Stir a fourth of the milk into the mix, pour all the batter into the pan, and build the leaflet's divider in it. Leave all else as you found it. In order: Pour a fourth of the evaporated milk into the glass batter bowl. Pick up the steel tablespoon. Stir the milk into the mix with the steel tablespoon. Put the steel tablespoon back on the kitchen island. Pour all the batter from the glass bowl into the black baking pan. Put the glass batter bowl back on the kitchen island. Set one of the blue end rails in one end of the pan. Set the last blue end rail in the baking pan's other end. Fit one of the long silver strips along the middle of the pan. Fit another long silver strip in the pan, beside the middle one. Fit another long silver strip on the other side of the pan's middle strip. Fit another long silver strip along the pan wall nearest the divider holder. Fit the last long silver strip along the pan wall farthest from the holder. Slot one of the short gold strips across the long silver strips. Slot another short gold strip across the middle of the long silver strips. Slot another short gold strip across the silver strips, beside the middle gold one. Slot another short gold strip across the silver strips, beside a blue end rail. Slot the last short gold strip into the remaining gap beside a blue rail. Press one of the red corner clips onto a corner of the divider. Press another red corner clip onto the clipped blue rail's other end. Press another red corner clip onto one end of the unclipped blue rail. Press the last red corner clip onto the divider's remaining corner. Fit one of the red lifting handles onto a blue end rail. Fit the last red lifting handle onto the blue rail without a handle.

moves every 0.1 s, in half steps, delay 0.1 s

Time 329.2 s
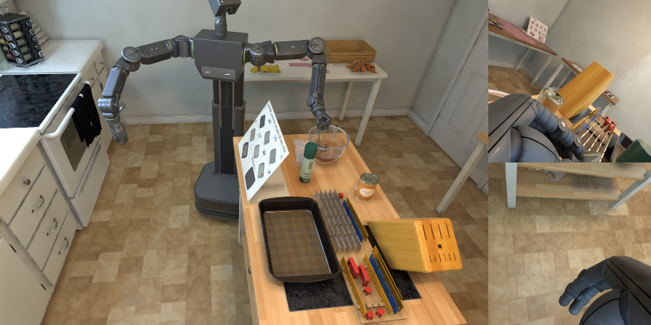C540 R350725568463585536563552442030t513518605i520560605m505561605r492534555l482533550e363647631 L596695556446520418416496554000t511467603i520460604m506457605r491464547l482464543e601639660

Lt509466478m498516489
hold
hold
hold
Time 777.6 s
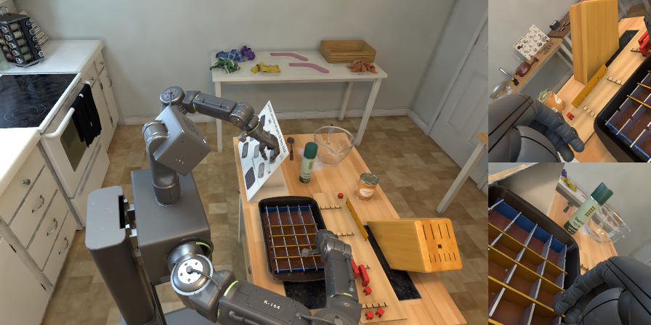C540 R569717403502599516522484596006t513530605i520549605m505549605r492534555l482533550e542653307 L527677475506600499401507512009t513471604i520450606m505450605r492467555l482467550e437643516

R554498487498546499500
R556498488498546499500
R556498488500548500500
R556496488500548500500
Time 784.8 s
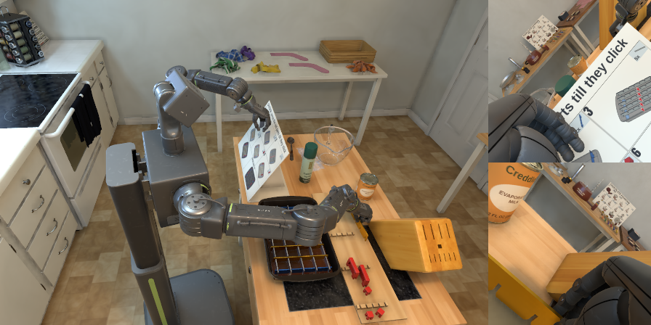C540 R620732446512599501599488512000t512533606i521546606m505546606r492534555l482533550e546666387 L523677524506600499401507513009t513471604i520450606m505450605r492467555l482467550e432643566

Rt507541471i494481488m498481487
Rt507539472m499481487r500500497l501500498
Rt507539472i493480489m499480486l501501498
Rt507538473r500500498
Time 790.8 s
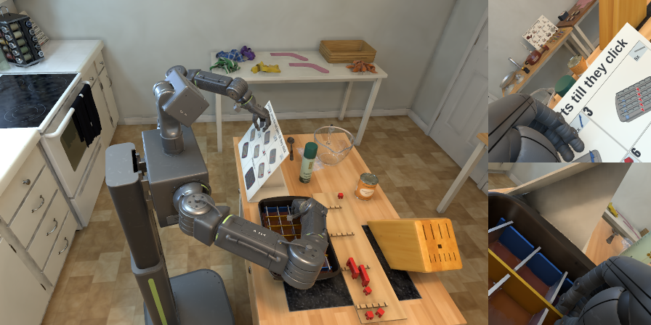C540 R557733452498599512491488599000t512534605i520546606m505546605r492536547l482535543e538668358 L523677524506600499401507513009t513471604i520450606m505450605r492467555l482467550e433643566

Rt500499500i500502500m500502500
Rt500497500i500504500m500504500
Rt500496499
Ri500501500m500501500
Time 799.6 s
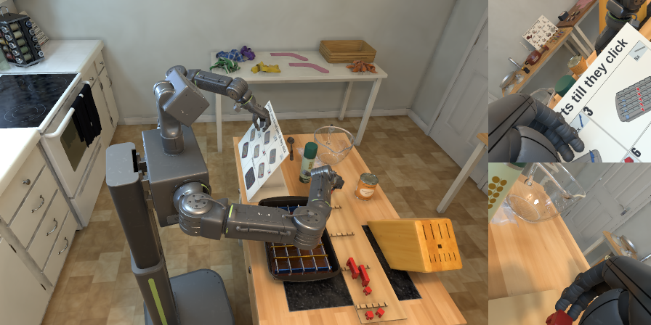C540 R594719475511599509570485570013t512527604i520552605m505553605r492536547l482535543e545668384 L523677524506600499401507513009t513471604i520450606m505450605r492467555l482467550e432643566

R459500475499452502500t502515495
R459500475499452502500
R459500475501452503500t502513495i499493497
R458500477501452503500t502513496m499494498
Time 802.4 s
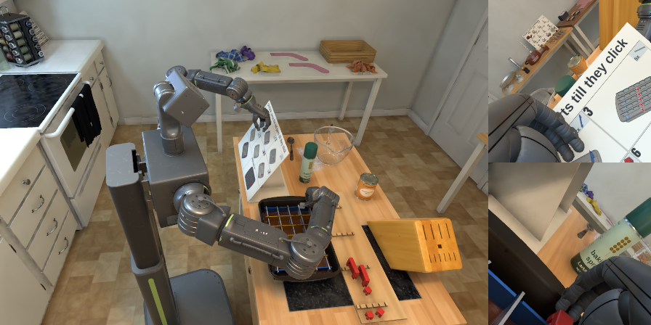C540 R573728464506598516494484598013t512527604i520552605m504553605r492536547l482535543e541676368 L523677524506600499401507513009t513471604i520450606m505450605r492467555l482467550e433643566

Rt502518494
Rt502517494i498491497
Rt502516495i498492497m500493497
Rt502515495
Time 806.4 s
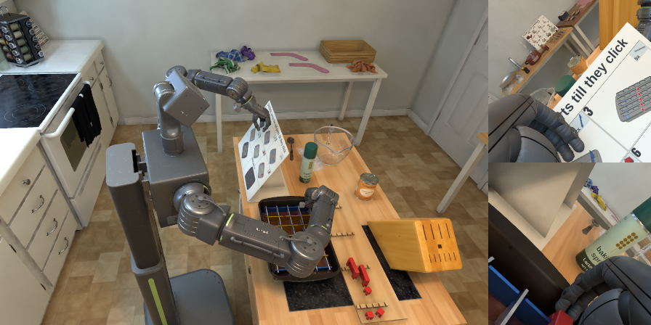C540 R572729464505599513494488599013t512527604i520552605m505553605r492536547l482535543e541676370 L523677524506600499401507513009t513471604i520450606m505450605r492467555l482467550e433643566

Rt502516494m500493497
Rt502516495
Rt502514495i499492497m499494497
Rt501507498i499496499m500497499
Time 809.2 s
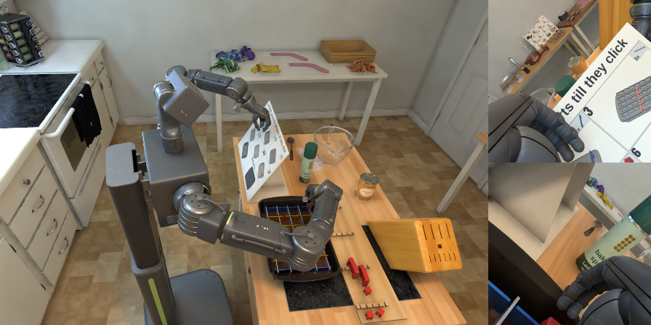C540 R573726464499600508493491599021t512523605i520556606m505556605r492534553l482534548e543674373 L523677524506600499401507513009t513471604i520450606m505450605r492467555l482467550e432643566

Rr500500502
hold
R498500499
hold
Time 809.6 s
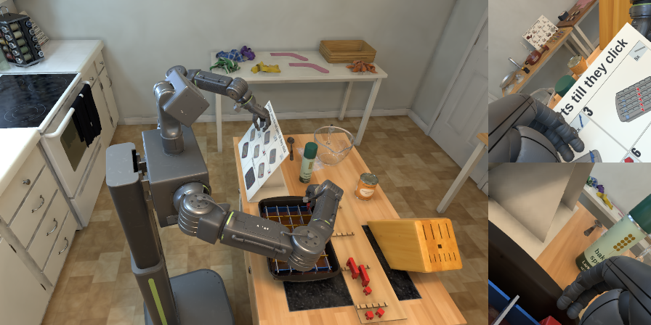C540 R573726464499600509493491599021t512523605i520556606m505556605r492534555l482533550e543674373 L523677524506600499401507513009t513471604i520450606m505450605r492467555l482467550e432643566

hold
Rt501505500i500494500m500495500
hold
Rt500505500i500494500m500495500
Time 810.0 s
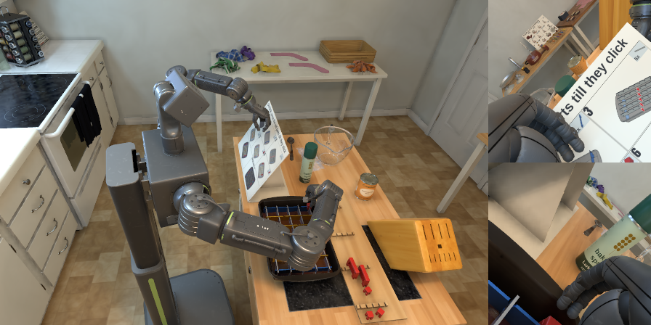C540 R573726464499600509493491599019t512524605i520556606m505556605r492534555l482533550e543674373 L523677524506600499401507513009t513471604i520450606m505450605r492467555l482467550e432643566

Rt500505500i500494500m500495500
Rt500505500i500494500m500495500
Rt500505500i500494500m500495500
Rt500505500i500494500m500495500
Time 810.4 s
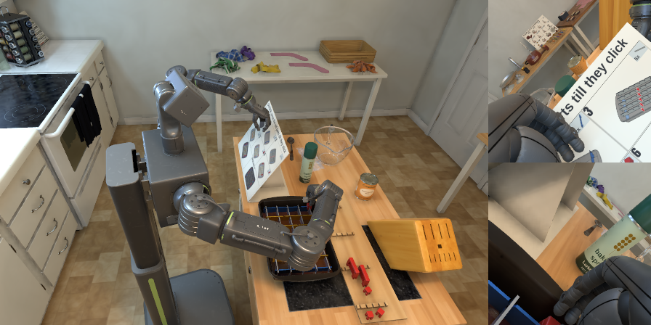C540 R573726464499600509493491599006t513530605i520548606m505549605r492534555l482533550e543674373 L523677524506600499401507513009t513471604i520450606m505450605r492467555l482467550e432643566

Rt500505500m500495500
Rt500506498i499496498m500497498l501500500
Rt502519492i497490496m499491495r500500499l501501498
Rt504532482i495484492m498485491r500500497
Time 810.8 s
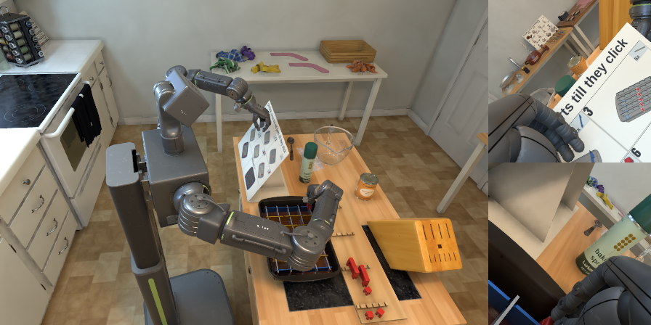C540 R573726464499600509493491599000t513535605i520542606m505544605r492534555l482533550e543674373 L523677524506600499401507513009t513471604i520450606m505450605r492467555l482467550e432643566

Rt503525487i496487494m499488494
Rt502514494i498492497m500494497l501500498
Rt500503498i499497499m499499499r500500498l500500498
Rt500499500i499500500m500501501r500500498
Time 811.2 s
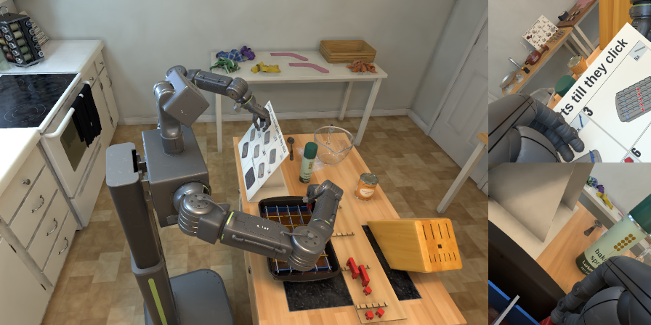C540 R573726464499600509493491599000t513541603i521541605m505541604r492534553l482533548e543674373 L523677524506600499401507513009t513471604i520450606m505450605r492467555l482467550e432643566

R500500496t500499500i499499500m499501501r500500498l500500498
R499504493t500501499r500501498l500501498
R498508495r500501499l500501499
R497512497
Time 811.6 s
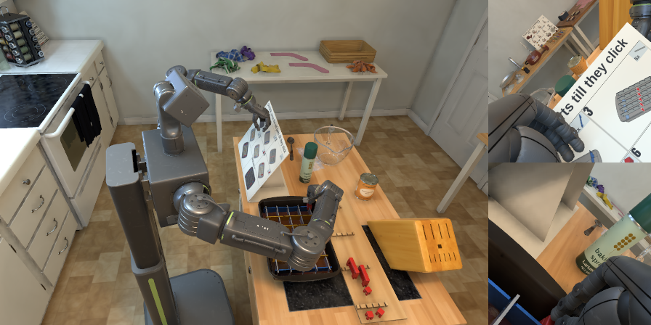C540 R573726464499600509493491599000t513537604i521542606m504543605r492534550l482534545e543674373 L523677524506600499401507513009t513471604i520450606m505450605r492467555l482467550e432643566

R499514497r500500501l500500501
R499514497t501509497i499496498m500496498
Rt503524488i496488494m499489493
R498514499500500500500t506535476i494482489m499482488r500500499l500500499
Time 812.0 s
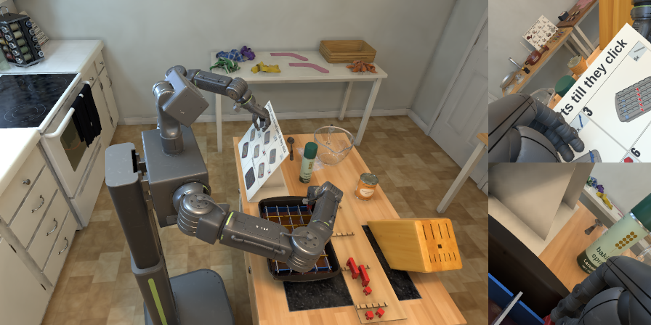C540 R573727464500600509493491599000t512537603i520541605m504542605r492535550l482534546e542675373 L523677524507600499401507513009t513471604i520450606m505450605r492467555l482467550e433643566

Rt507535475i494481489m498482488r500501498l500500498
Rm497484489
Rm498484489r500501498l500501498
Rt507533476i495485490
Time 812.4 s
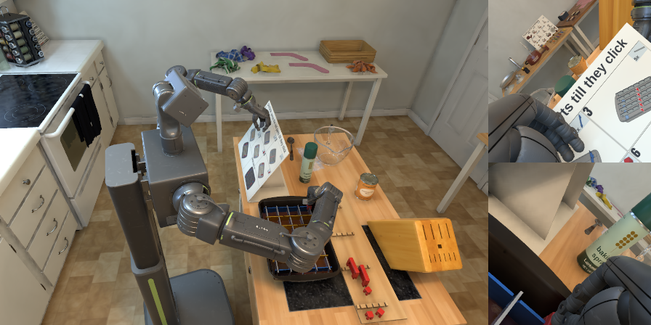C540 R573728464500600509493491599000t512541602i519537604m505540604r492535549l482534544e542675373 L523677524506600499401507513009t513471604i520450606m505450605r492467555l482467550e433643566

R497512497r499501498
R497516497
R495520496i495485491
R495524496
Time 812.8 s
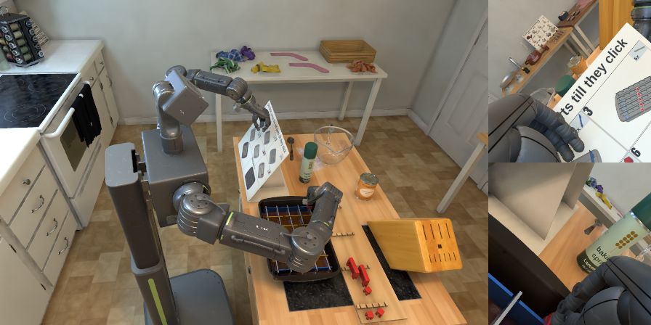C540 R573728464500600509493491599000t512542602i519537603m505540603r491536547l481535543e542675373 L523677524507600499401507513009t513471604i520450606m505450605r492467555l482467550e433643566

R495526496
hold
hold
R495516496
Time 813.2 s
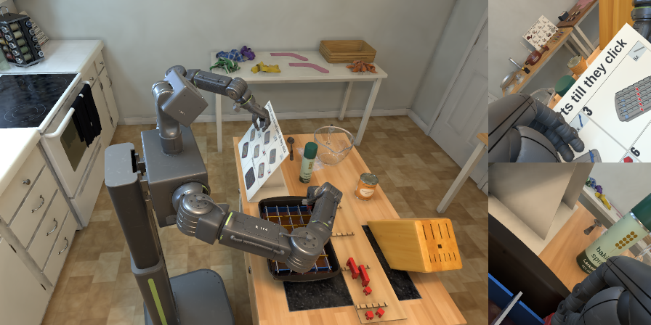C540 R573728464500600510493490599000t512542602i519537603m505540603r491536547l481535543e542676373 L523677524507600499401507513009t513471604i520450606m505450605r492467555l482467550e433643566

R495506498
R493494497
R493486497
R493484497
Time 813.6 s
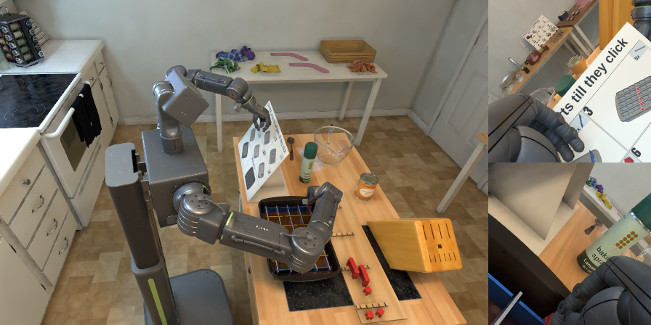C540 R573728464500600509493491599000t512542602i519537603m505540604r491536547l481535543e542675373 L523677524506600499401506513009t513471604i520450606m505450605r492467555l482467550e433643566

hold
R496494498
hold
hold
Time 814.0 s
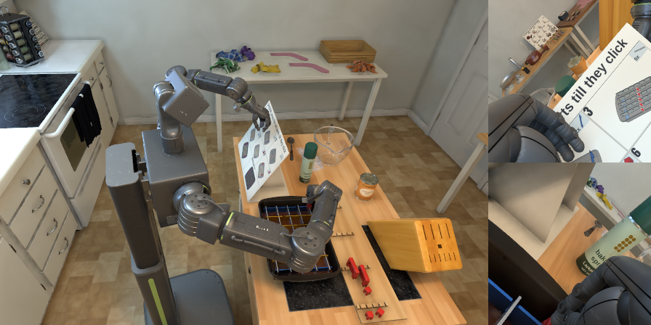C540 R572726464500600509493491599000t512542602i519538604m505540604r491536547l481535543e542674372 L523677524507600499401507513009t513471604i520450606m505450605r492467555l482467550e432643566

hold
Rt506528481i496487493m499486491r500500501
Rt502510493i500499499m500498497r501498502l500500502
Rt499488501i502512502m500512502r500499504l501497504
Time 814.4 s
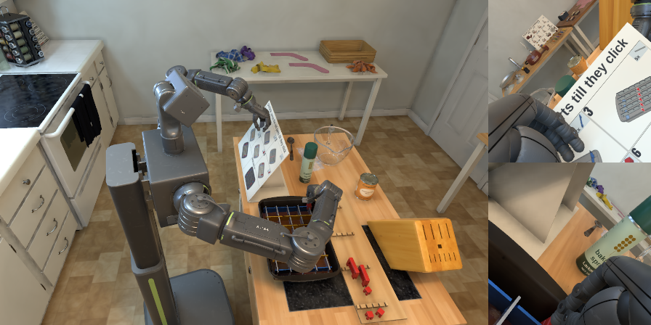C540 R572726464499600509493491599000t512542602i519538604m505540604r491536547l481535543e542674372 L523677524506600499401507513009t513471604i520450606m505450605r492467555l482467550e432643566

Rt499479501i503515502m500516502r500499504l501498506
Rt498480502i503515502r500499504
Rt499486502i501510501r500500502l500500503
Rt500495501i499505500r500500502
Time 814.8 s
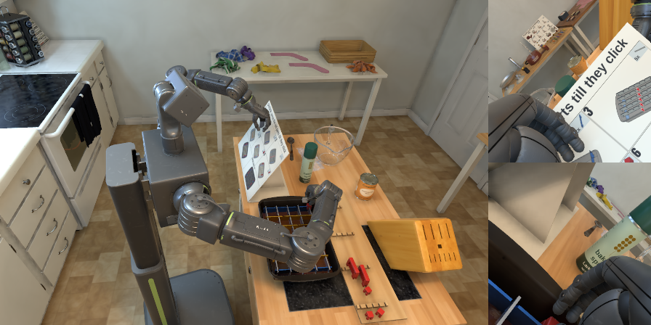C540 R572726464499600509493491599013t511527603i522552606m505554605r491535552l482533548e542674372 L523677524506600499401507513009t513471604i520450606m505450605r492467555l482467550e432643566

Rr500500502l500500501
hold
hold
Rt501500501r500500501
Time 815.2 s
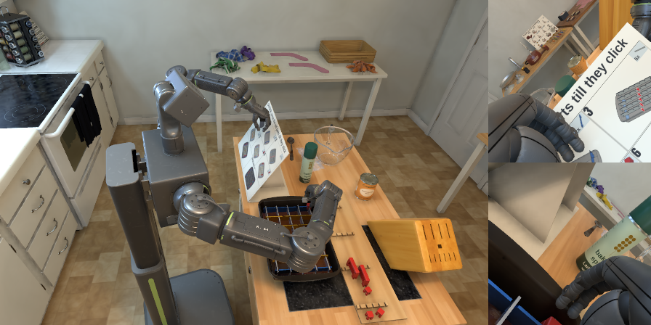C540 R572726464499600509493491599022t511522604i521556606m505557606r492534554l482533550e542674372 L523677524506600499401507513009t513471604i520450606m505450605r492467555l482467550e432643566

Ri499500500m501499500
hold
Rt501501500i499500499r500499501
R498500499
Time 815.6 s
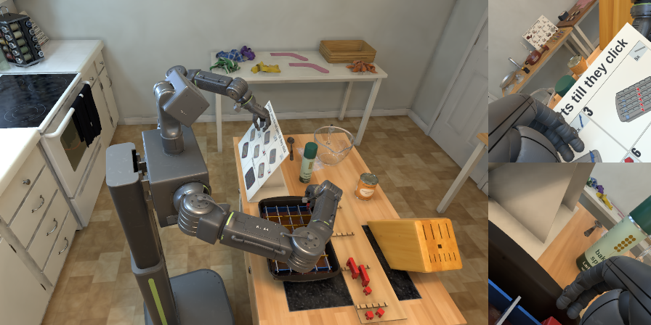C540 R572726464499600509493491599022t512522605i520557606m505556606r492534555l482533550e542674372 L523677524506600499401507513009t513471604i520450606m505450605r492467555l482467550e432643566

R499506497506500501500
R500514496511502500500
R501518494511502500500
R500516496
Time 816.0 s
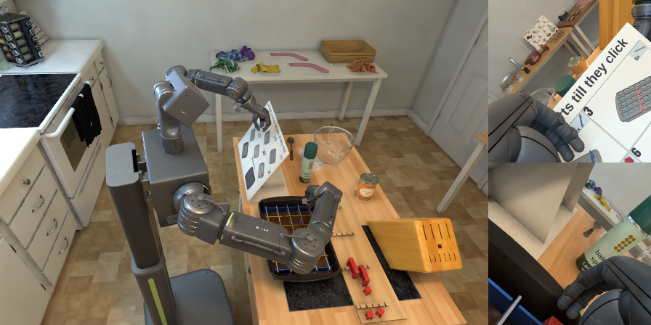C540 R572727464499599511493488599021t513523604i520556605m506556606r492533556l482533550e542676371 L523677524506600499401507513009t513471604i520450606m505450605r492467555l482467550e432643566

R500512496504500500500
hold
hold
Rm500501500
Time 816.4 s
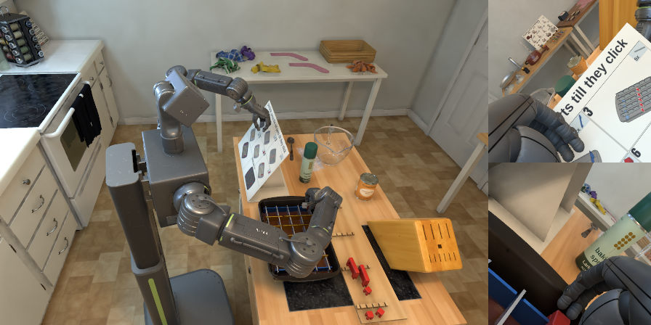C540 R573729464499599515494485599021t513523604i520556605m506555605r492533556l482533550e541678370 L523677524507600499401507513009t513471604i520450606m505450605r492467555l482467550e432643566

R498500499m500502500
hold
Rt500504500i500496500m500497500
hold
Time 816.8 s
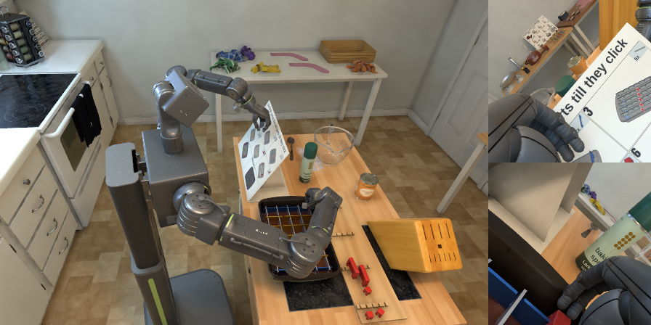C540 R573729464499599515494485599021t513523604i520556605m506555605r492533556l482533550e541678370 L523677524506600499401507513009t513471604i520450606m505450605r492467555l482467550e433643566

Rt500501500i500500501m500501500
Rt501510497i499497499m499497498r500500499
Rt502522491i499491496m499491495r500500497l500500498
Rt503529486i498486494m499487494l501500498
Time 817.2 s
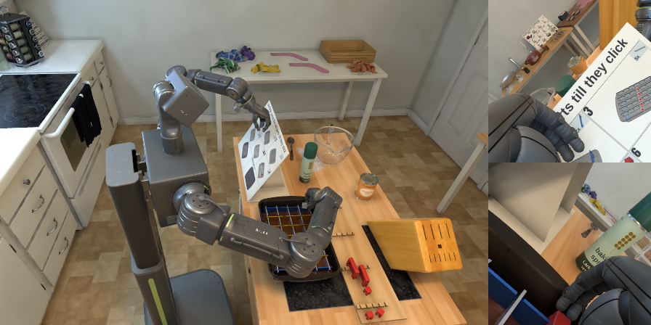C540 R573729464499599515494485599016t513525604i520555606m505554605r492533556l482533550e541678370 L523677524506600499401507513009t513471604i520450606m505450605r492467555l482467550e433643566

Rm500486494
Rt504530485i498484494m499484493r500500498l501501498
Rr500500498
Ri498483494m499483493r500500498l500500498
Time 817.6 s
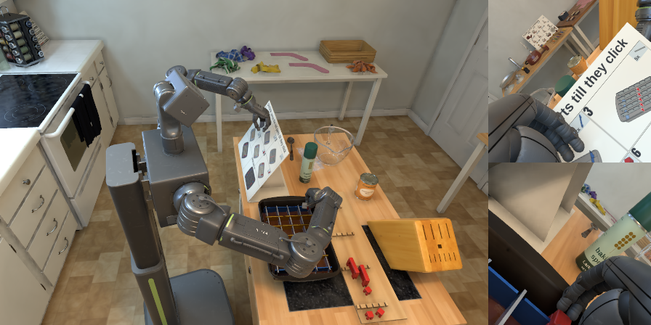C540 R573729464499599515494485599012t513529603i520554605m505553604r492533553l482533548e541678370 L523677524506600499401507513009t513471604i520450606m505450605r492467555l482467550e432643566

Rt504527487i498486495m501486494r500500498l500500498
Rt503524489i498488496m501488495r500500498
Rt502519492i498491497m500492497r500500498l500500498
Rt501515494i499496499m500493497r500501498
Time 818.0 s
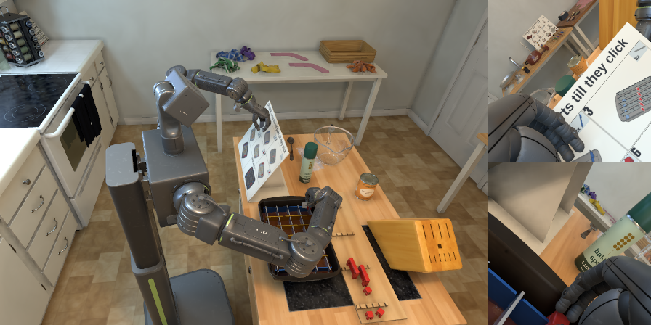C540 R573729464499599516494484599009t513529603i520550604m505552604r492533550l482534545e541678370 L523677524507600499401507512009t513471604i520450606m505450605r492467555l482467550e432643566

Rt500512496i499497499m500494498l500501498
R499500497t500509497i500498500m500495498e503492503
R499496497t500507498i500499500m500496499r500501499
Rt500508498i500498500m500494499
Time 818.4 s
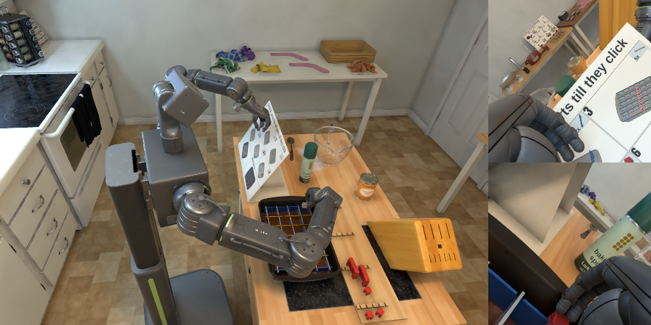C540 R573729464499599516494484599010t513529604i519551604m505552605r492534548l482534543e541678370 L523677524507600499401507513009t513471604i520450606m505450605r492467555l482467550e433643566

Rm500493498
Rr500501499
Rt500507498m500495498
Rt500505499i500499500m500496498
